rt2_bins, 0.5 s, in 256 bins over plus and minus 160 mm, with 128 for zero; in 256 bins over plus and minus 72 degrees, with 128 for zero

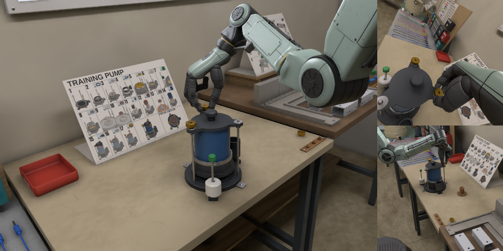R 607 13 203, 0 1 -100, 48 88 0, 17, tips 19 38 148, 31 74 150, 7 74 150, -13 48 74. Base. Camera -97 508 516, 78 -48 -40, -54 -84 -6

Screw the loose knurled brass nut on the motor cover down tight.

0 128 128 128 128 128 54 250 129 131 126 128 126 127 128 126 127 128 130 124 128 128 128
